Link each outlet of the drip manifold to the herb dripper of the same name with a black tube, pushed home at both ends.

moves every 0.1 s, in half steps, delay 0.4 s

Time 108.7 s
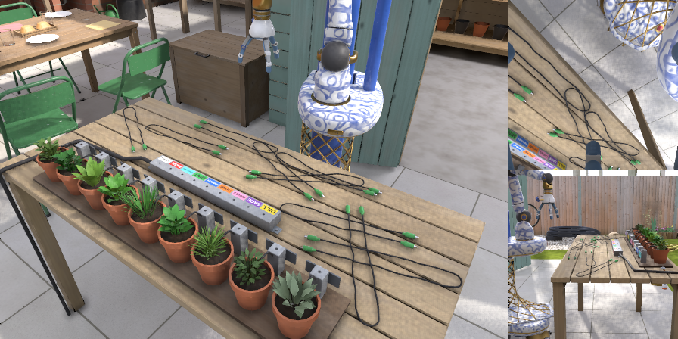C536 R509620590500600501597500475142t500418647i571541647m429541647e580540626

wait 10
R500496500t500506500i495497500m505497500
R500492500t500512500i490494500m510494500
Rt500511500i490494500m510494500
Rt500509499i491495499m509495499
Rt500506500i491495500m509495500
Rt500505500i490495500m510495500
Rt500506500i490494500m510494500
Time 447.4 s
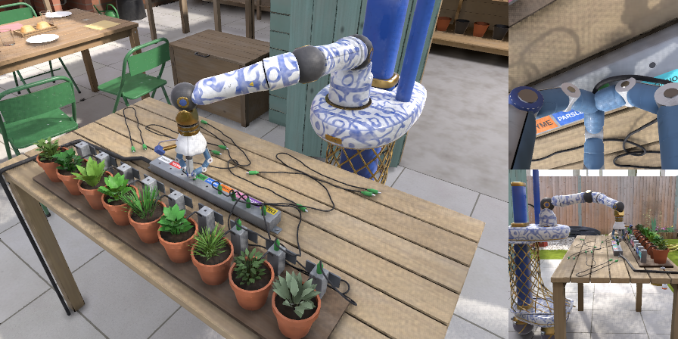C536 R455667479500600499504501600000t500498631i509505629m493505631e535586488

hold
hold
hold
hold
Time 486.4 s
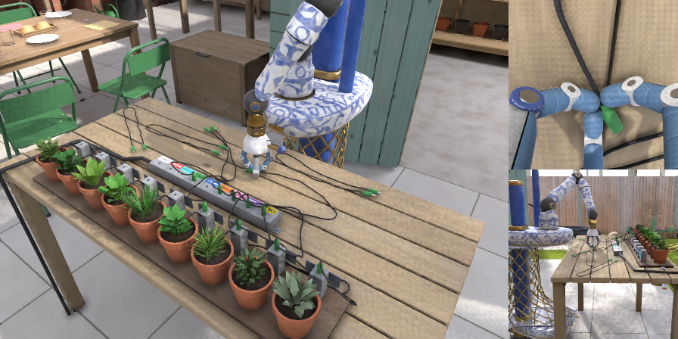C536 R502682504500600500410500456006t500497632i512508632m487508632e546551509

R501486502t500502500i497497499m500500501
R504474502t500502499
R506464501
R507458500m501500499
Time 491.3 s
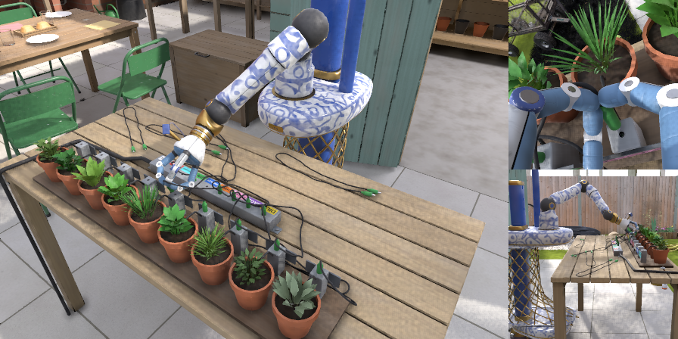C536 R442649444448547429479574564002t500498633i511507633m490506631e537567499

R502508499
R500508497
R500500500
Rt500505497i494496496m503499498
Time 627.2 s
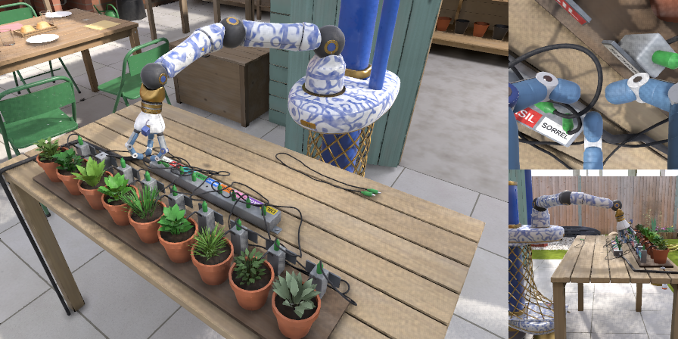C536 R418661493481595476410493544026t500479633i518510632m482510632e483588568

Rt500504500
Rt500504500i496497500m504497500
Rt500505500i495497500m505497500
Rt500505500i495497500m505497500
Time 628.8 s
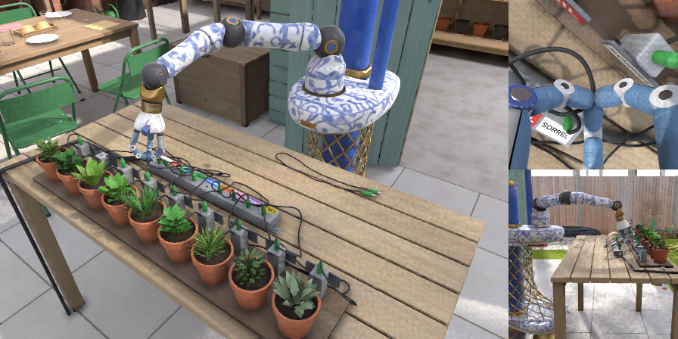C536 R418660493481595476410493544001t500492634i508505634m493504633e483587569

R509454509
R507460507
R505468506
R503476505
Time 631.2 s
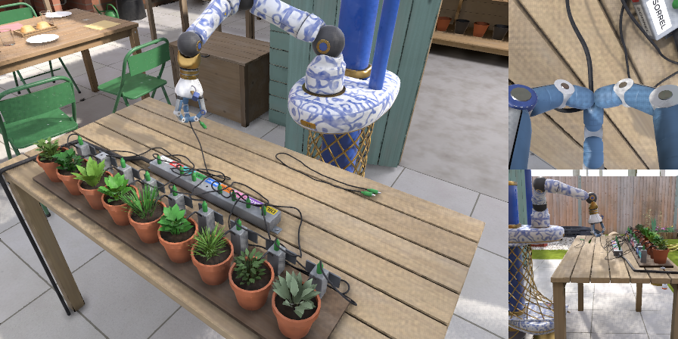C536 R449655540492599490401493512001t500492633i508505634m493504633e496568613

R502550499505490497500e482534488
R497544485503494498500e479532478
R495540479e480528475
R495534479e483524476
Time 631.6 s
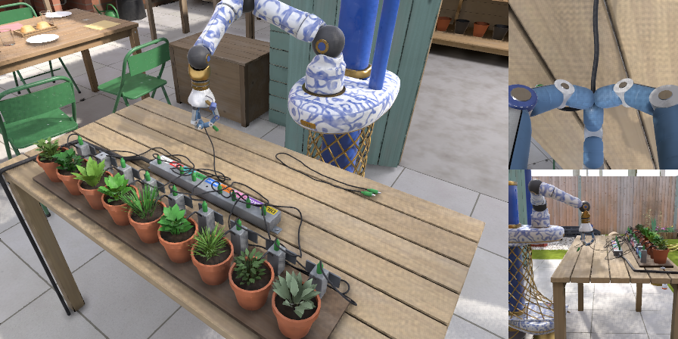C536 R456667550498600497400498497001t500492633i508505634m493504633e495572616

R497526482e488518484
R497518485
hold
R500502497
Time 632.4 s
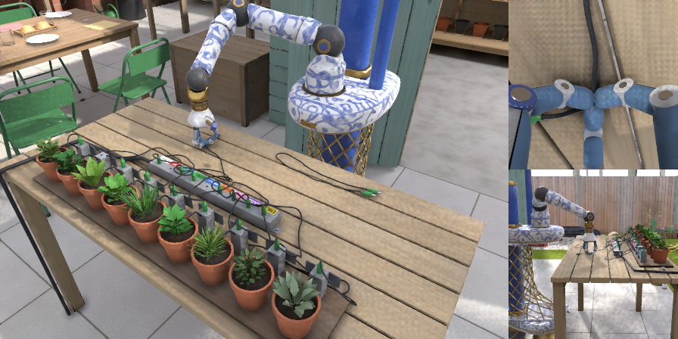C536 R455682545500600500400500492001t500492633i508505634m493504633e489582609

Rt500491498i506503497m493504498
Rt500485500i512507499m487508500
Rt500485501i513508500m486508501
Rt500491501
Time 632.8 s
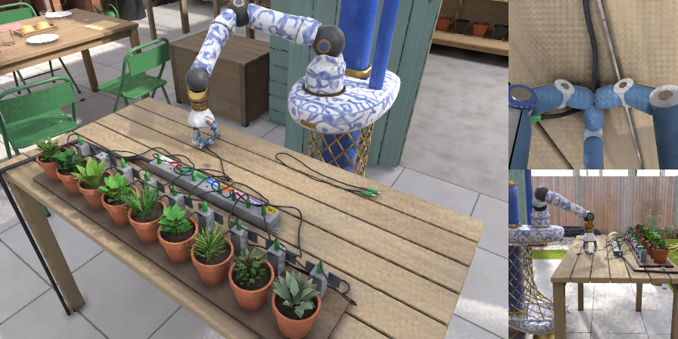C536 R455682545500600500400500492001t500492633i508505634m493504633e489582609

Rt500497500i504502500m496502500
hold
hold
hold
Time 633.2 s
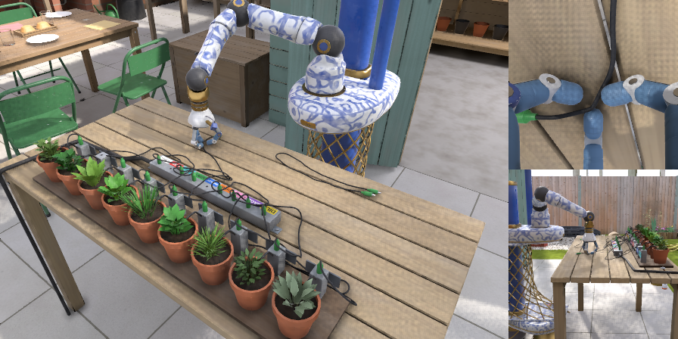C536 R455682545500600500400500492024t500479633i517510632m483510633e489582609

hold
hold
hold
R500494500
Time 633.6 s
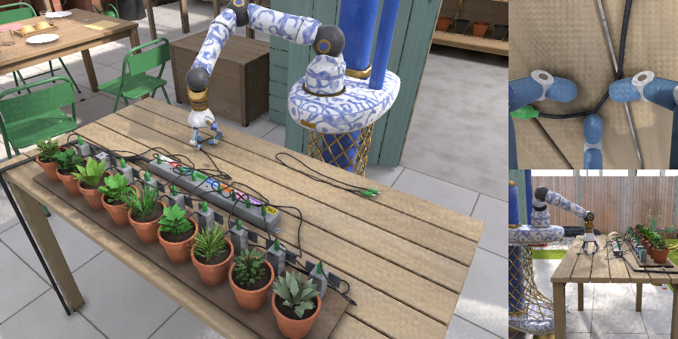C536 R455682545500600500400500492032t500476633i521512632m479512633e489582609

R500486500
R500470500
R500454500
R500430500
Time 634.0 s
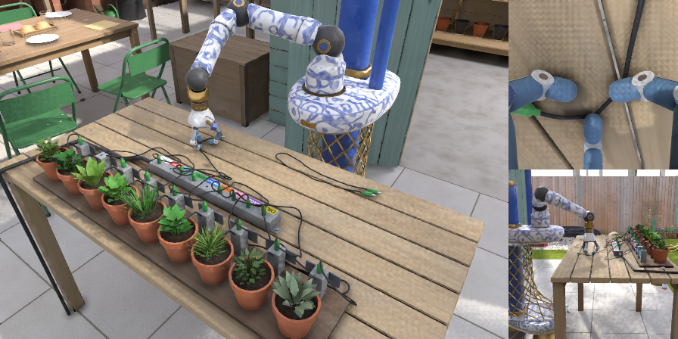C536 R455682545500600500400500492032t500476633i521512632m479512633e489582609

R503414500
R502404499e520454508
R502404499e521458505
R500418500e518462502
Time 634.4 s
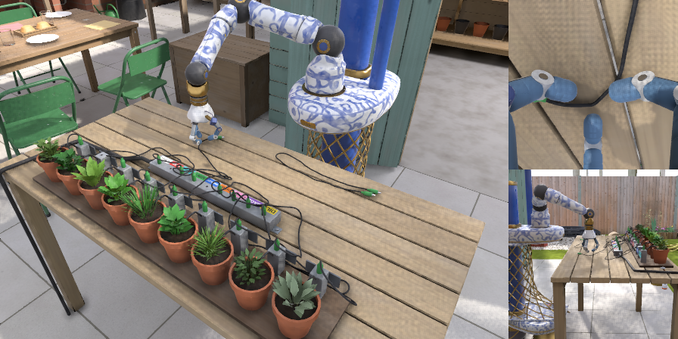C536 R455675545500600500400500492032t500476633i521512632m479512633e490578610

R500438500e513474501
R500466500
hold
hold
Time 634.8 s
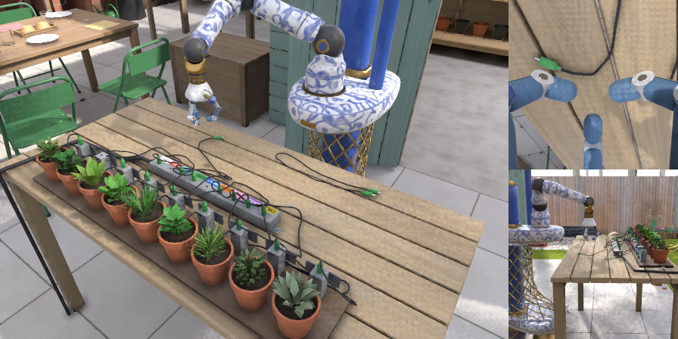C536 R455655545500600500400500492032t500476633i521512632m479512633e495567611

hold
hold
R498504497501502502500
R496508491498506504500e500494493
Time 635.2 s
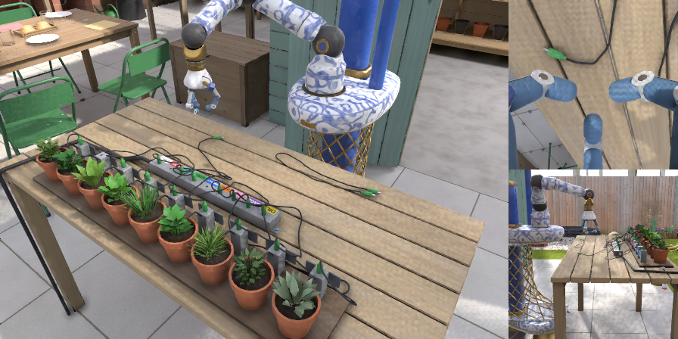C536 R455647545500600500400500492032t500476633i521512632m479512633e497564612

R496512484496512505500e502488489
R495516479493516507500e501484484
R494522475493520510500e503480480
R492526471489526513500e505476477
R492526469485530513500e506474474
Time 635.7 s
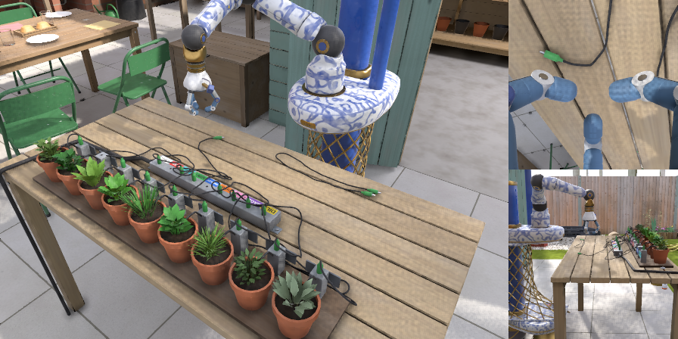C536 R454648543498600499400498497032t500476633i521512632m479512633e497563610

R491524467481534511500e509468471
R492526469478538511500e511466467
R491522470473544510500e516464467
R493516473466548507500e520460466
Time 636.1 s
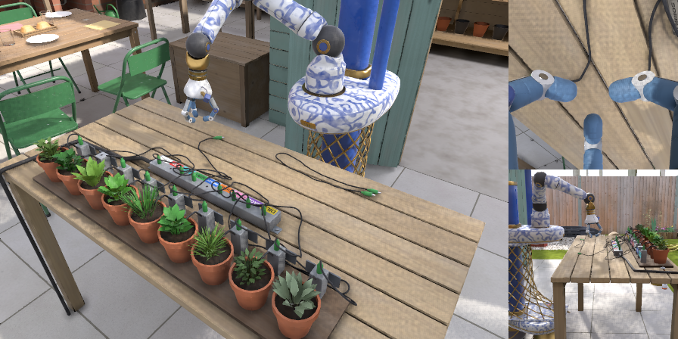C536 R452654537488599493402490516032t500476633i521512632m479512633e498558605

R493510476462552505500e523458464
R492500481457554501500e526458464
R492492486450556496500e528460463
R493484487449556490500
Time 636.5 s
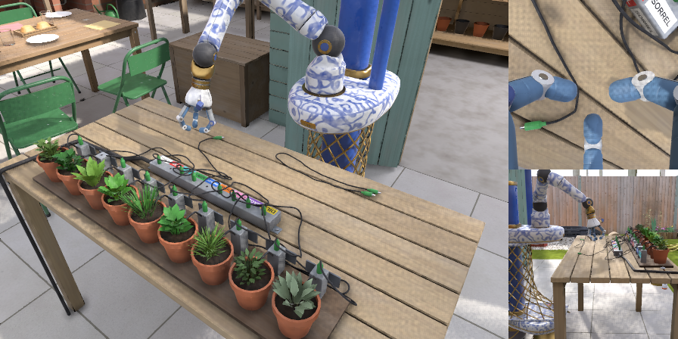C536 R450658530478596481411489545032t500476633i521512632m479512633e499552599

R492480489450552485500e523470456
R493482490450548479500e516478454
R493488490457542474500e510488449
R493498490465536468500e502496442
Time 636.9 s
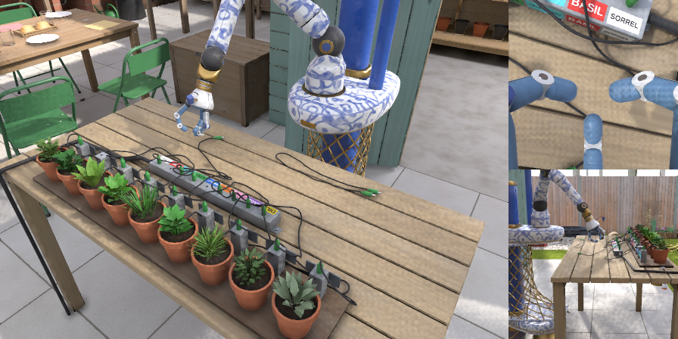C536 R448658526467587462437510577032t500476633i521512632m479512633e505543591

R496508491473530465500e499504437
R498516494483528463500e497510431
R502518496492526461500e500512428
R506514501498524460500e505512428
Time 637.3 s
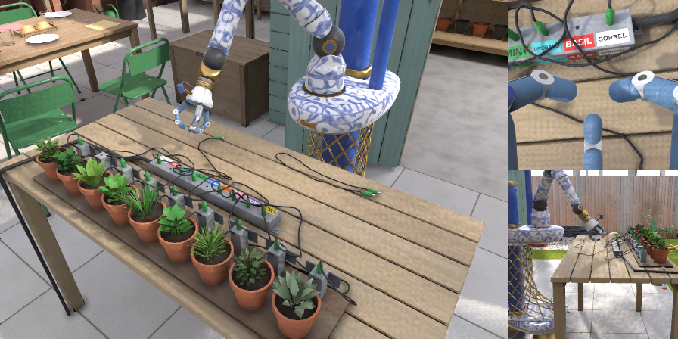C536 R447655523466576445475549584032t500476633i521512632m479512633e508538577

R507508507504524460500e511512426
R510502510509524461500e518510428
R511494512515526462500e521510433
R510488515519528464500e527508434
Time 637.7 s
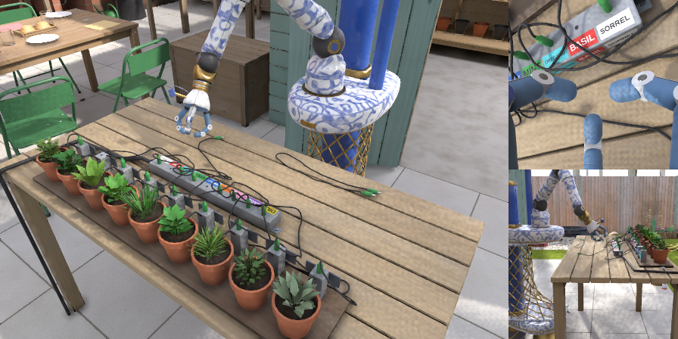C536 R447659522477580444507558581032t500476633i521512632m479512633e508541562

R510480517522528469500e529508437
R510474520526528474500e532506442
R507468520526530479500e533506447
R506464518527530483500e535506453
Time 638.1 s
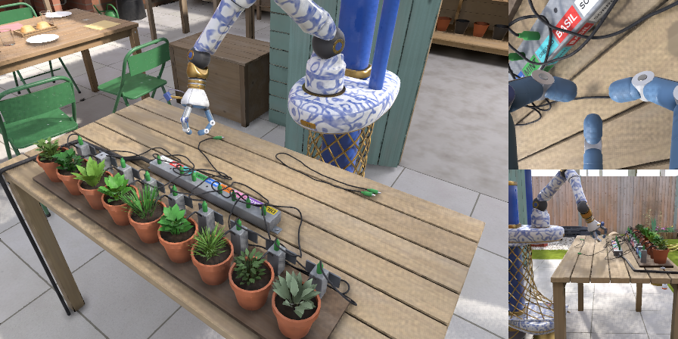C536 R450658526491589455538544581032t500476633i521512632m479512633e513543547

R506460518528530487500e534506458
R504458516526528491500e533504464
R505460514523526494500e529504469
R504462509519522496500e525504473
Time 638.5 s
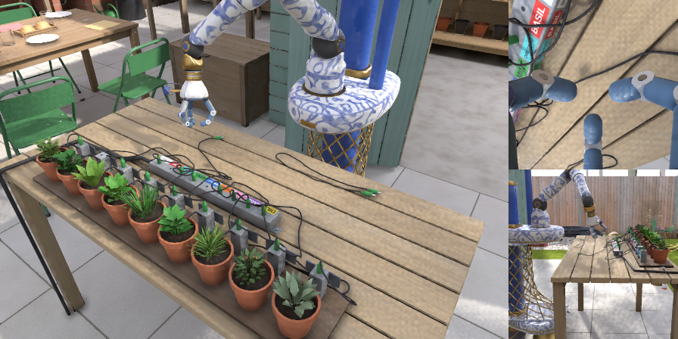C536 R452652530499596472558524578032t500476633i521512632m479512633e518544538

R504466509518520497500
R503472508514516500500
R502480506510512500500
R501488502507508500500
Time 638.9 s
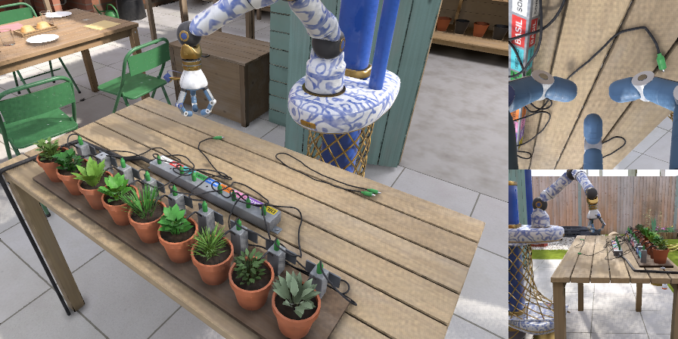C536 R453643534500599490574507567032t500476633i521512632m479512633e525544530

hold
R500498500
hold
hold
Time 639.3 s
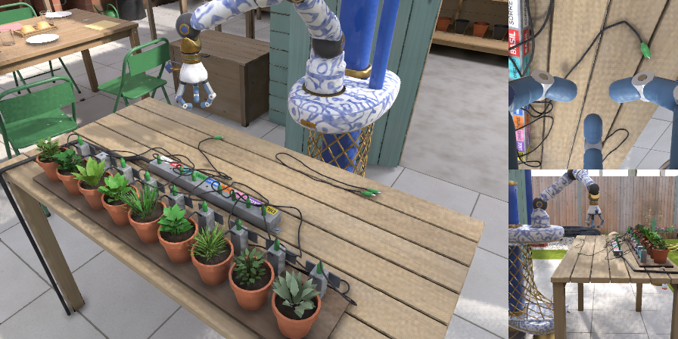C536 R454637535500600500582500558032t500476633i521512632m479512633e530545526

R498504501
R500516510
R501534522
R502558540
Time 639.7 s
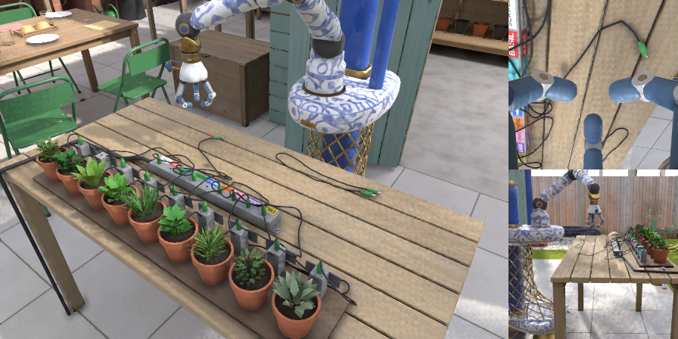C536 R454636535500600500582500558032t500476633i521512632m479512633e530545526

R502576555
R503584562
R503586562500500503500
R501588556
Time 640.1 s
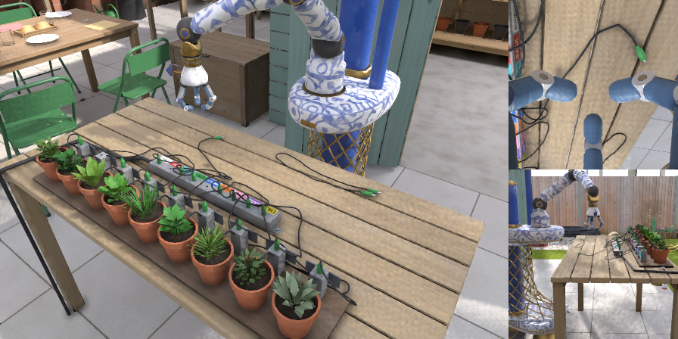C536 R454642539500600500582500558032t500476633i521512632m479512633e528546526

R501586549
R501568532
R502542516e480526500
R501518504
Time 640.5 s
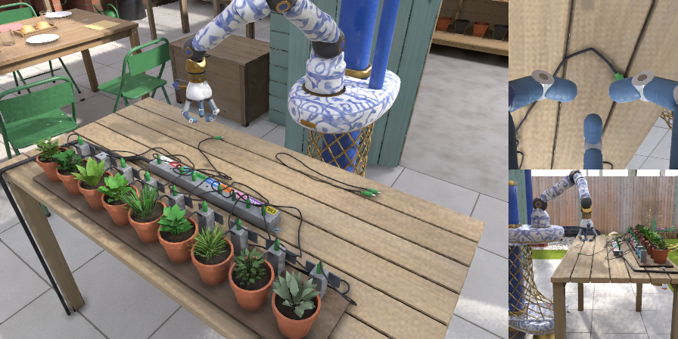C536 R455663553500600500582500558032t500476633i521512632m479512633e517553529

hold
hold
hold
hold
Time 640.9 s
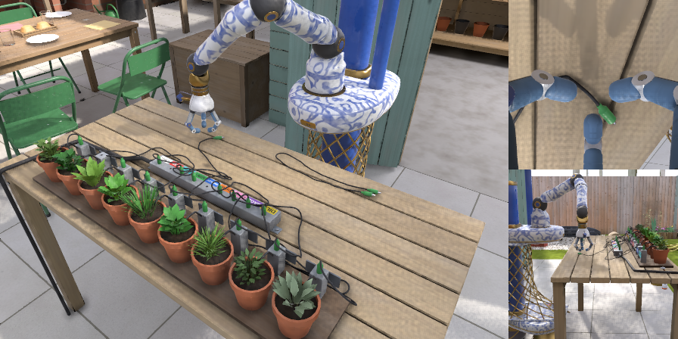C536 R455674558500600500582500558032t500476633i521512632m479512633e511558530

R508502497
R517504493500498500500
R525510490
R528520487500498500500
R523532488
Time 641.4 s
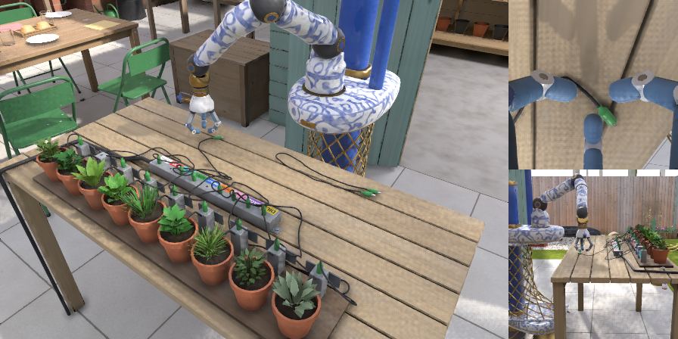C536 R455674558500600500582500558032t500476633i521512632m479512633e511558530

R517536493500498500500
R508528497
R503518498
R500510500
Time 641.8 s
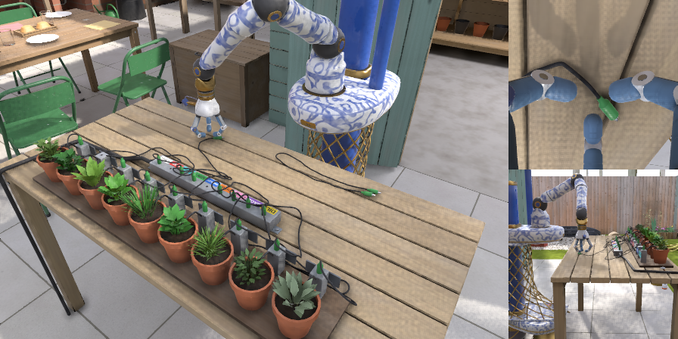C536 R460677555499600500581501559032t500476633i521512632m479512633e513557529

R500504500
hold
Ri500501501
Rt500503500i498499501m502499501
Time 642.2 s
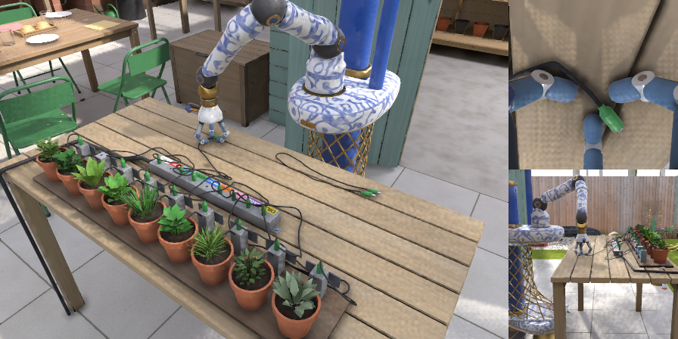C536 R462683555500600500580501560032t500476633i521512632m479512632e512560528

Rt500505500i497498501m504498501
Ri496498501
Rt500504501i496498501m504498501
Ri496498501m504498501
Rt500503500m504498500
Rt500504500i496498500m504498500
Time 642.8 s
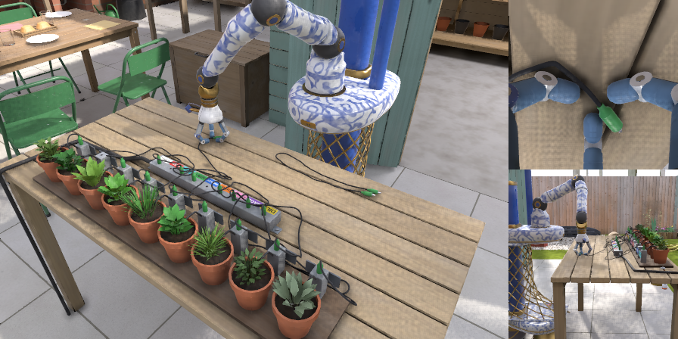C536 R462683555500600500580501560026t500479632i519510632m482511632e512560528

Rt500504500i496498500m504498500
Rt500504500m504498500
Rt500504501i501500501m504498501
Rm504498501
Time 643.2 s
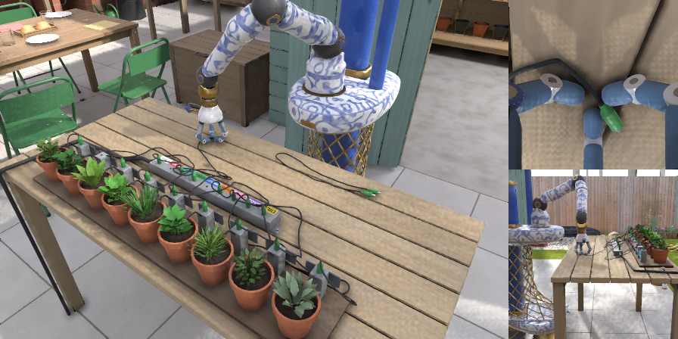C536 R462683555499600500580501560018t500483632i515508632m486508632e512560528

Rt500504501m504498501
Rt500504500m504498500
Rt500505500m504497500
Rt500505500m499500500
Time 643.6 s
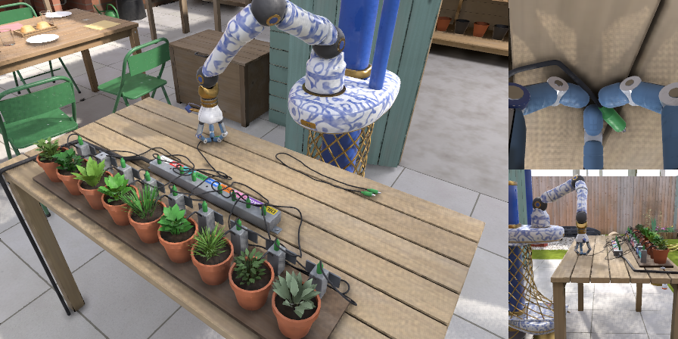C536 R462683555499600500580501560009t500488632i512507632m490506632e512560528

Rt500505500
Rt500505500m499500500
Rt500505500
Rt500503500
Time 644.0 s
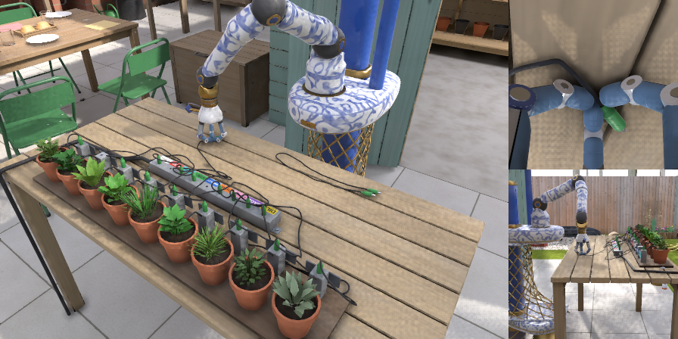C536 R462683554499600500580501560005t500492633i513508632m493504633e512560528

Rt500502498i497498498m503497498
Rt500504497i494496497m506495496
Rt500506496i492495495m508494494
Rm507495495
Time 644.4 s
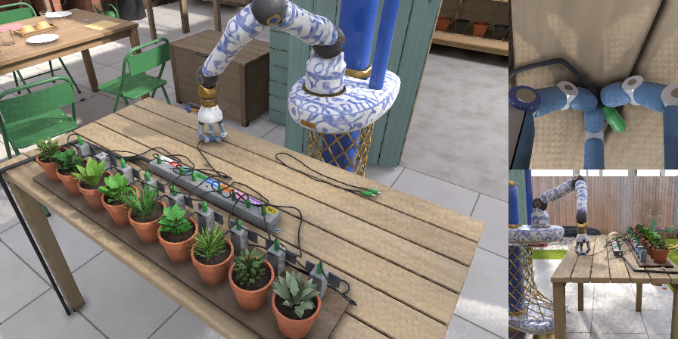C536 R462682554499600500580501560004t500496633i513508633m492506633e512560528

R498496501
R497486500
R497472500t500504497i495496497m505496496
R497462500t500503498i497497498m503497498
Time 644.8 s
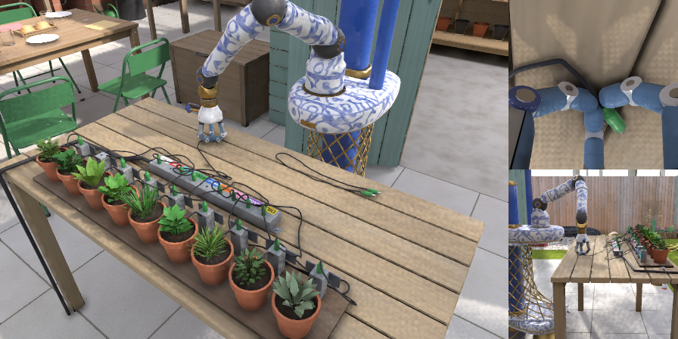C536 R462683555499600500580501560001t500496632i512508632m494505632e512560528

R494456499t500502499i498498499
R493458500m503497498
R494474499t500503498
Ri497498498
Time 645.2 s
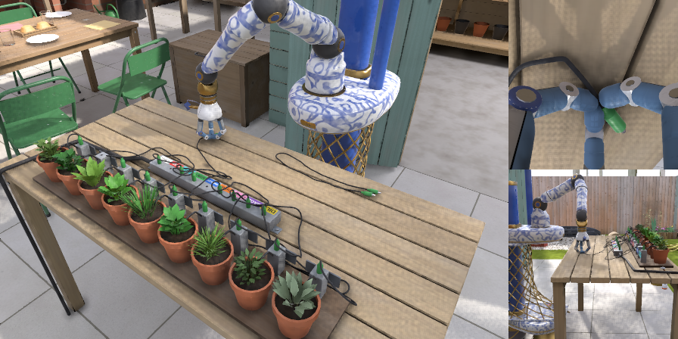C536 R461679554499600500580501560002t500496632i512508632m494505632e513558528

hold
R500500500
R500496500
R498478494498498501500
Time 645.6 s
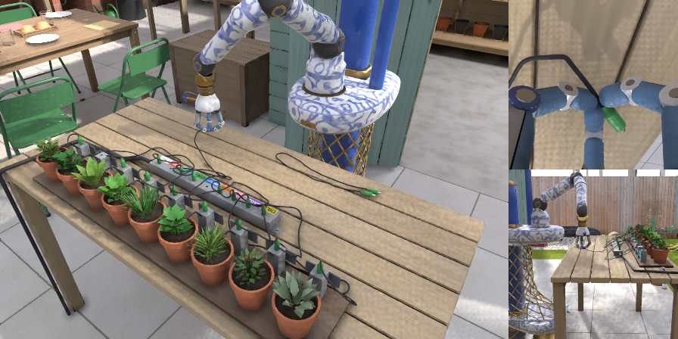C536 R460672554499600500580501560003t500495633i512508633m493505632e516554529

R494454485496496505500
R483430463486488515500
R470418438477480526500
R463424421472476533500
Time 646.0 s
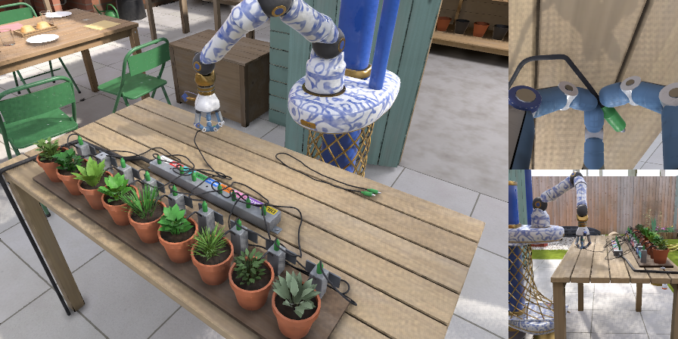C536 R460671554499600500580501560003t500495633i512508633m493505632e516554529

R459434412471476538500t500504497i496497497m504497497e529450541
R454448405472476540500i495497497m505496496e518466536
R453460401473476541500t500505496i494496496e502480533
R451472397474476546500m506495495e490496520
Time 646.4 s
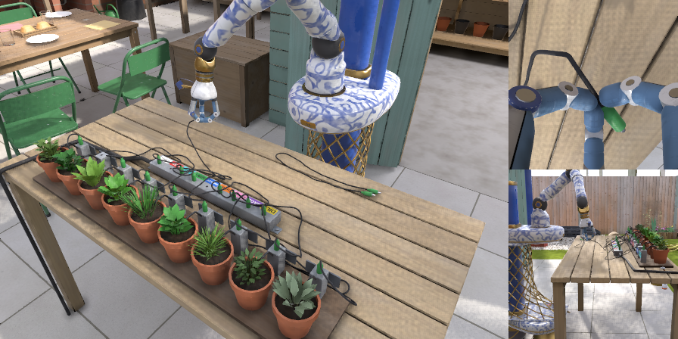C536 R453654541483597484569524568003t500495633i512507632m493505632e525540536

R451486397475478547500t500506496i493496495m507495495e481516491
R451504397476480549500e477544455
R449520399477482551500e475574424
R451548407480484551500
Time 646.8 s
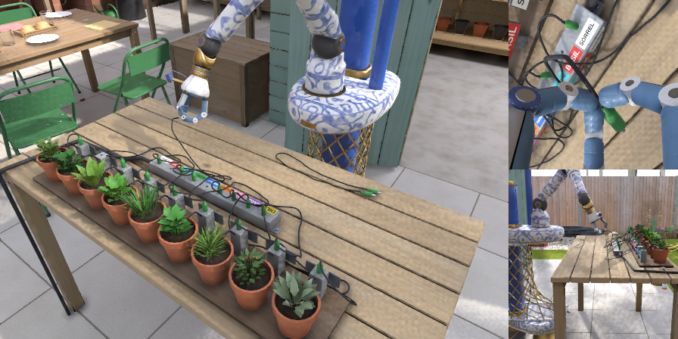C536 R444645522462585463548552571002t500496632i512507632m493504632e527535541

R458570422484488546500
R473566453489494530500
R490550480
R499528496
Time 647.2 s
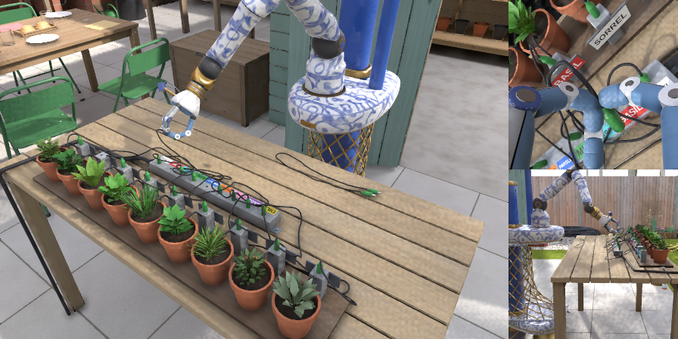C536 R431648496442557442510575565001t500496632i511508632m493504632e521550528

R500512500t500505497i495496496m506496496
Rt500503498i497497498m504497498
Ri498498498m503498498
Rt500503498
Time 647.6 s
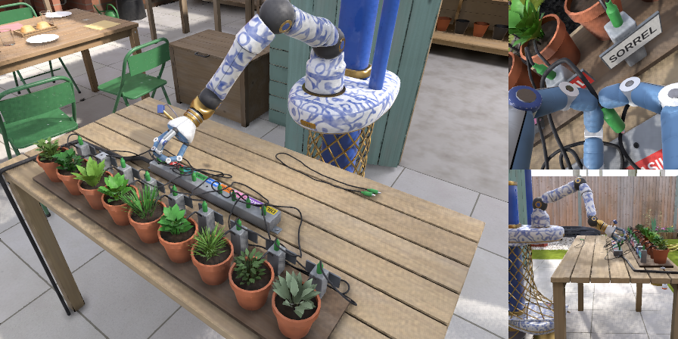C536 R427658489437547438498579562001t500496632i511508632m493504632e517564520

hold
R502502503
R505504506
R506504508
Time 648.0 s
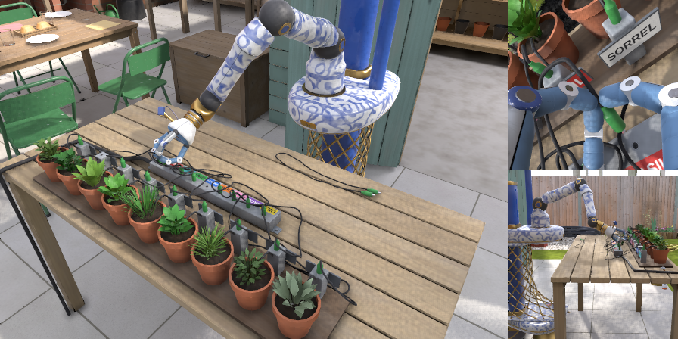C536 R427659489437547438498579562002t500496633i512508632m493505632e517565520

R504506509
R503506508
R503508508
R503508505
R503508505
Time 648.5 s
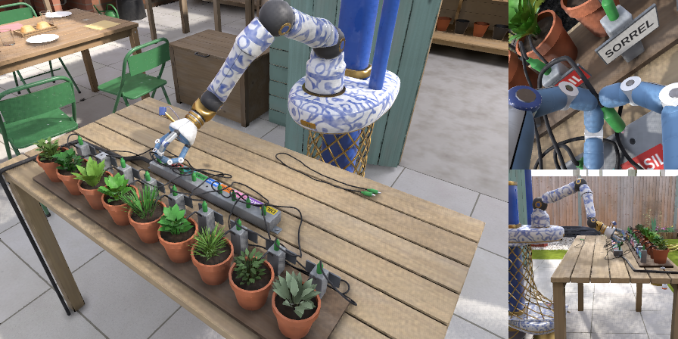C536 R428660491437547438498579562002t500496633i512508632m493505632e517565520

R502508503
R502508499
R500508497
R500508497
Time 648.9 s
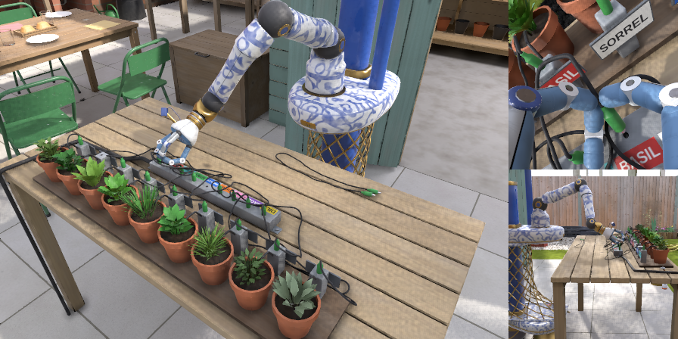C536 R429661492437547438498579562002t500496633i512508632m493505632e516566520

R502508499
R502508499
R500508497
R500508497
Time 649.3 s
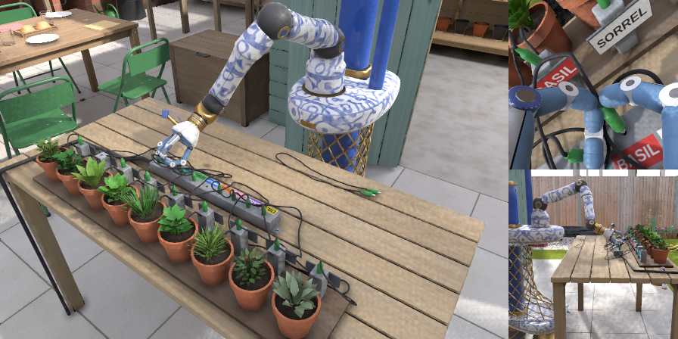C536 R429663492437547438498579562002t500496633i512508632m493505632e516567519

R502510499i496498497m504497497
R501498502t500505497i495498497m505496496
hold
hold
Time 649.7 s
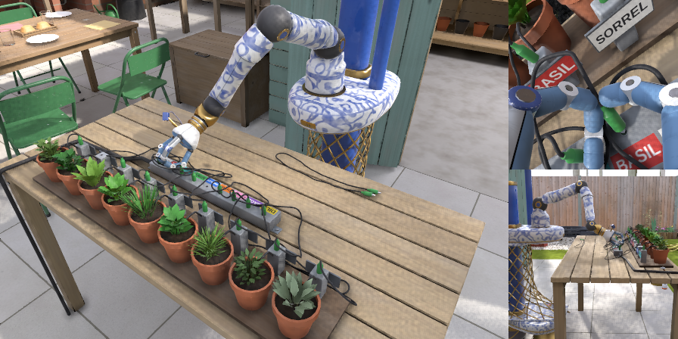C536 R429665492437547438498579562003t500495633i512507632m493505632e515569519

hold
hold
hold
Rt500503498i497499499m504497498
